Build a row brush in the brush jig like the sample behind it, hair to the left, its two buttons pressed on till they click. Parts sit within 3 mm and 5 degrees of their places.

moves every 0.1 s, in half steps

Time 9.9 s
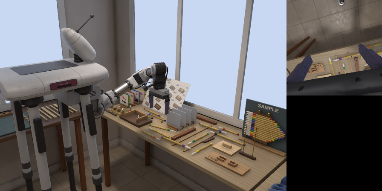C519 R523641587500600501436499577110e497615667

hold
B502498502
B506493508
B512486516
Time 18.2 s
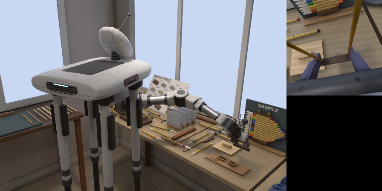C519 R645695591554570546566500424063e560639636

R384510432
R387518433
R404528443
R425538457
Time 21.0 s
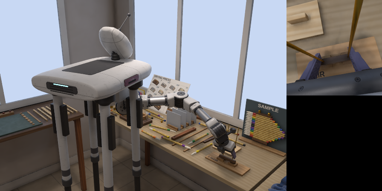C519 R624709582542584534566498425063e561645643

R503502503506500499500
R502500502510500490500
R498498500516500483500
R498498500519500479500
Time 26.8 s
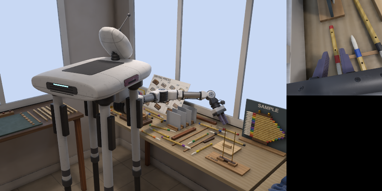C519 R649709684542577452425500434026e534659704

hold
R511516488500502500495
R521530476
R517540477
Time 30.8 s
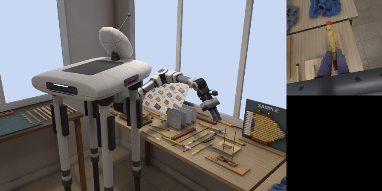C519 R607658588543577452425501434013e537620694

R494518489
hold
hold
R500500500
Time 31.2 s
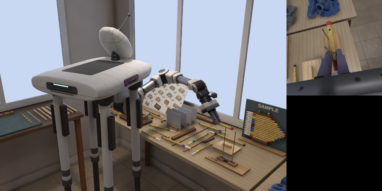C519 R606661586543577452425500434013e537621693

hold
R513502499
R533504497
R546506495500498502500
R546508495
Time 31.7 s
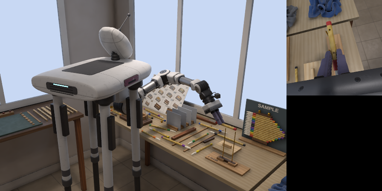C519 R611662586542577452425500434013e540622691

R531510496
R515512499
R504512501
R500512500
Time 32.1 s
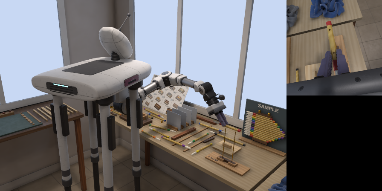C519 R616664585542577452425500433013e542624689

R500512500
R500512500
R500508500
hold
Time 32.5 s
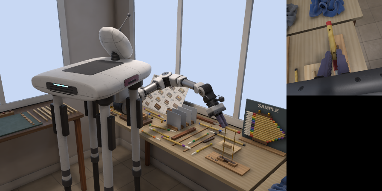C519 R616666585542577452425500433013e542625689

hold
R500500500
hold
R500508500
R500524500
R500546500
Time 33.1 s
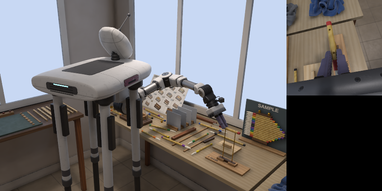C519 R615668585542577452425500433013e542626689

R502566500
R502578500
R500582500
R500580500
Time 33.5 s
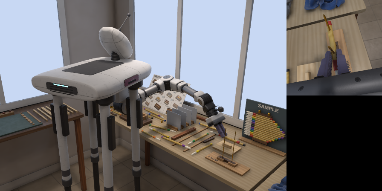C519 R616683585542577452425500434013e544632690

R500578500
R500566502
R500546502500502500500
R500524502
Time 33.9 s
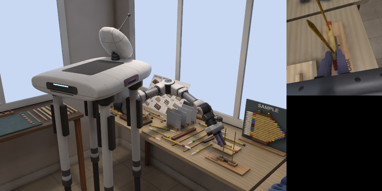C519 R615695585542577452425499434013e545639690

hold
R500502500
hold
hold
R500520500
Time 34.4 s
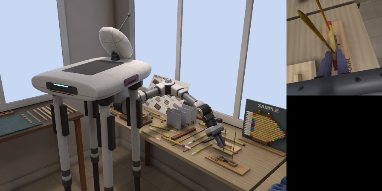C519 R615697585542577452425500434013e545639690

R500542498
R500560498
R500564498
R498552498500498498500
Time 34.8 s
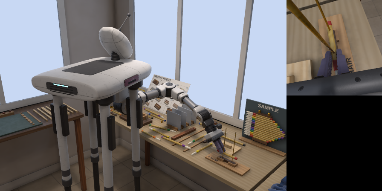C519 R615706585542577452425500434013e546645690

R498536500
R500516500
hold
hold
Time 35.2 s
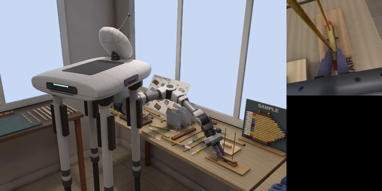C519 R615713585543577452425500434013e547648689

hold
R500498500500500500513
hold
R500500500
hold
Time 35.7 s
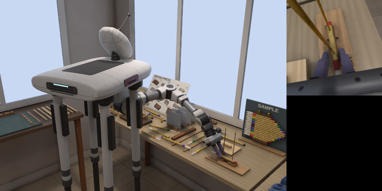C519 R615713585543577452425500434026e547647689

hold
hold
R495494505
R485484511
R463468519500506500500
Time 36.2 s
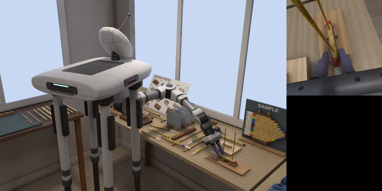C519 R614711585543577452425500434026e546647691

R432454522500516500500
R406446519500532500500
R389446511500550500500
R389450505498564500500
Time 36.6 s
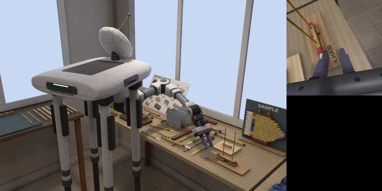C519 R597701589532576444413500450026e537641701

R393456504498570500500
R399460505498572500500
R403464506498572502500
R408468509498572502500
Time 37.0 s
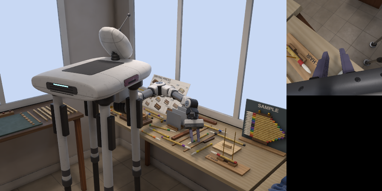C519 R574692591498575434400500503026e531648708

R412472512498572502500
R413474516498572502500
R416476521500570502500
R419480526500570502500
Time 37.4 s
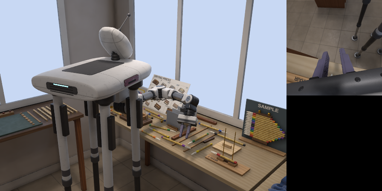C519 R557686595468575442413501549026e532654707

R420482530500572502500
R422488539499572504500
R427492546499572504500
R431498553499572504500
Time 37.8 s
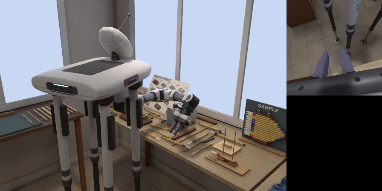C519 R541684603443574464447500585026e535657704

R436504560500572502500
R445512568500572502500e508486493
R452518572500570502500e504448499
R459522577502570502500e500420500
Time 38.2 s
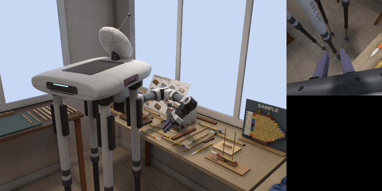C519 R530687617432573495494501600026e536654703

R464526582502570502500e497412497
R471530586502570502500e493410496
R477536589502570502500e489412496
R482542594502570500500e485416493
